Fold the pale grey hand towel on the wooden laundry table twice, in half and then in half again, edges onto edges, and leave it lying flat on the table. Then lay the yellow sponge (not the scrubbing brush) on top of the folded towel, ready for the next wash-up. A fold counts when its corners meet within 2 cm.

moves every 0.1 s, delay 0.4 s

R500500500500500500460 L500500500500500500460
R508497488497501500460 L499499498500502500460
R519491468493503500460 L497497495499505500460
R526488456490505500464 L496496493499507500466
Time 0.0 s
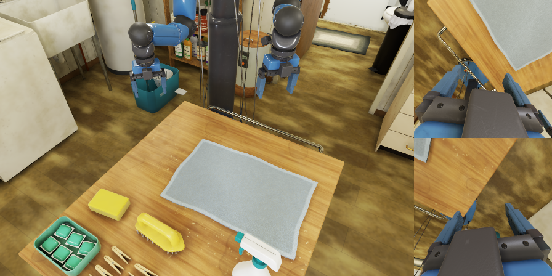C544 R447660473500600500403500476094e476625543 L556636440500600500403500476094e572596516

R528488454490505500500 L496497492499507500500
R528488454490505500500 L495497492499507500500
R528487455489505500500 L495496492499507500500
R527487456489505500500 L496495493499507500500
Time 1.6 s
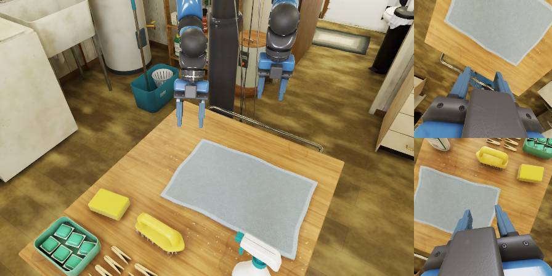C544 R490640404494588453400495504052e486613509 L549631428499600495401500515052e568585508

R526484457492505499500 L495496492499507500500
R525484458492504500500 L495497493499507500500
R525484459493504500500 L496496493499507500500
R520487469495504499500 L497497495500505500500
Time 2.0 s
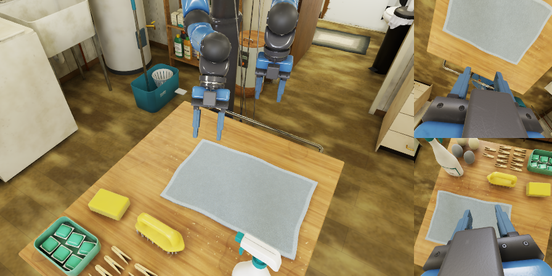C544 R504632382490581442401497513052e494600493 L547629424498600494404500527052e567580505

R509493486
R501499497499500500500
L499499501
R498499501
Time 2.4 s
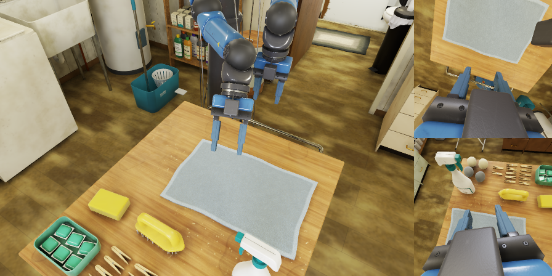C544 R515626366487575435402499519052e501586483 L545628421498600494407500536052e566576503

hold
hold
R500500501
R499500501
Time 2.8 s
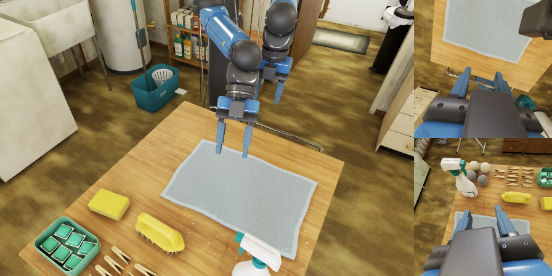C544 R516625364486574434402500520052e503580479 L545627421498600494407500536052e566574502

hold
hold
hold
R500500500 L500500501
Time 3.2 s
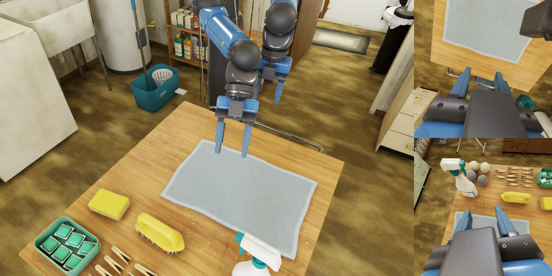C544 R516625364486574434402500520052e502581480 L545627421498600494407500536052e566574502

R500503500e500504500 L500504500e501506501
R501508500e500510500 L500509500e500511501
R500514500e500514500 L500513500e500515501
R500517500e500517500 L500517500e500518501
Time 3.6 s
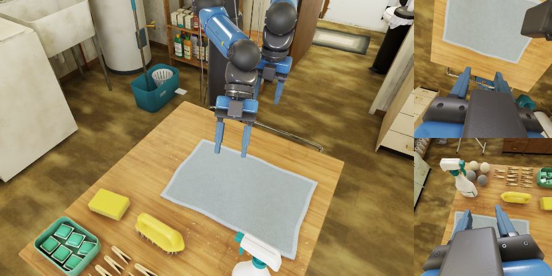C544 R515625364486574434402500520052e502581480 L545627421498600494407500536052e566575502

R500521500e500521501 L500521500e501521501
R500525501e500522501 L500525500e501523501
R500526501e500521500 L500526500e501523501
R500523500e500521500 L500523501e500522501
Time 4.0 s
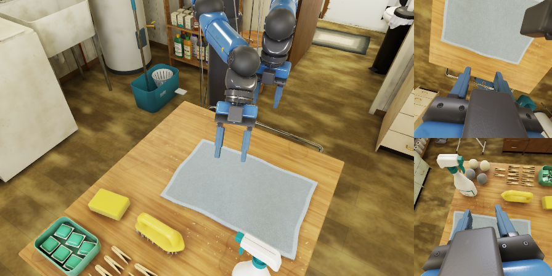C544 R515630364486574434402500520052e502585480 L545632421498600493407500536052e566579502

R500521500e500521500 L500521500e500522501
R500520500e500521500 L500521500e500522500
R500520501e500522500 L500520500e500522501
R500520501e500522500 L500520500e500522501
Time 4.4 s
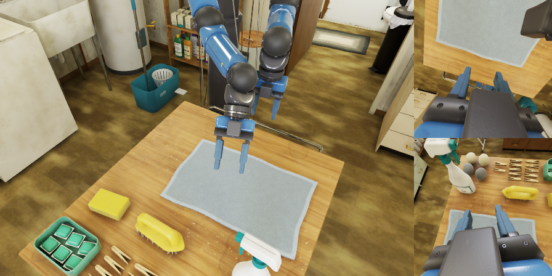C544 R515642364486574434402500520052e502594480 L545644421498600494407500536052e566588502

R500521500e500521500 L500521500e500522501
R500521500e500521500 L500521501e500523501
R500521500e500521500 L500521500e500522501
R500521501e500522500 L500521500e500522500
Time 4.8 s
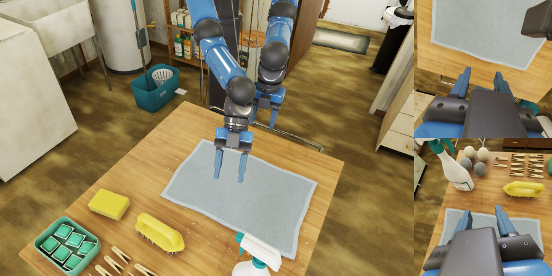C544 R515651364486574434402500520052e502604480 L545653421498600494407500536052e566598502

R500522500e500522500 L500522500e500523501
R500521500e500522500 L500521500e500523501
R500521500e500522500 L500521501e500523501
R500521501e500522501 L499521500e500523501
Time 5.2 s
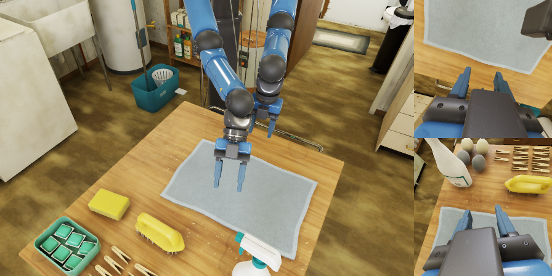C544 R515662364486574434402500520052e502616480 L545664421498600494407500536052e566610502

R500521501e500522501 L499522500e500522500
R500521500e500521500 L500521500e500522500
R500521500e500521500 L500521500e501523501
R500520500e500522500 L500519500e501523501
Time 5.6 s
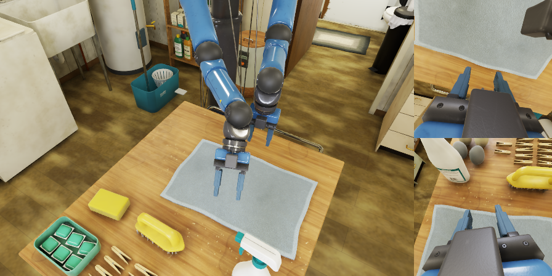C544 R515671364486574434402500520052e502624480 L545673421498600494407500536052e566618502

R500517501e500522501 L500516501e501522500
R500511501e500517501 L500512500e500517500
R500506501e500509500 L500507500e500510500
R500502500e500502500
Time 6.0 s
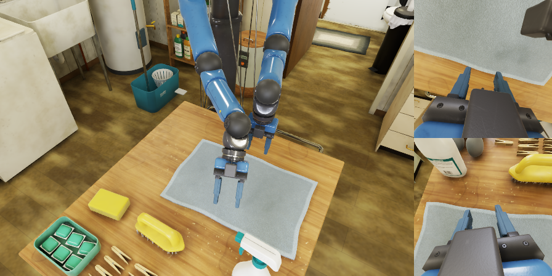C544 R515680364486574434402500520052e502633480 L545683421498600494407500536052e566628502

Re500499500 L500500501
hold
hold
R500503501 L500503500
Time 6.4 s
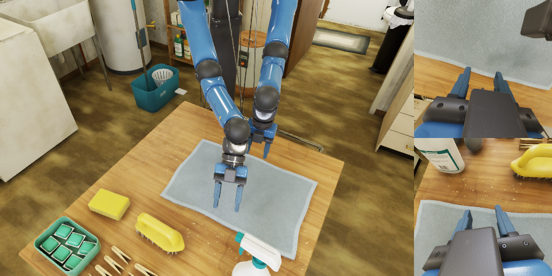C544 R515685364486574434402500520052e502641480 L545687421498600494407500536052e566635502

R502514501 L500514499499500501500
R503525501 L501524498498500501500
R503523500 L501523498
R502516500 L501516499
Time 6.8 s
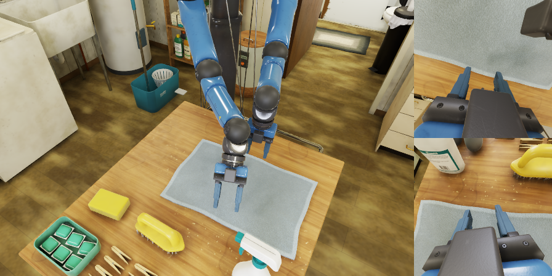C544 R515685364486574434402500520052e502641480 L545688421498600494407500536052e566635502

R501512500500499500500 L500512500
R500510501 L500510501
R499506501 L500506501
hold
